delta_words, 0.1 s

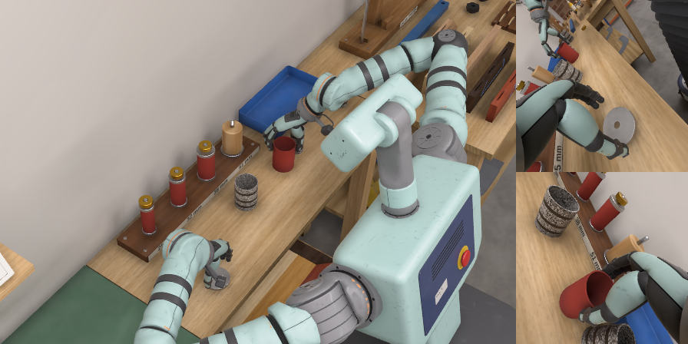R 101 1285 1313, 0 100 0, -100 0 8, 55, tips 12 6 105, 18 73 106, 4 74 105. L -53 1314 953, 0 100 1, -46 1 -89, 69, tips 12 1 104, 18 -80 106, 3 -80 106. Base. Camera 1350, 2 72 69, 100 -3 0

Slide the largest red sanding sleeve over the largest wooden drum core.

R right 0 close 20t501517498i500489499m500494499 L right 0t500500500i500500500m500500500 B500500500
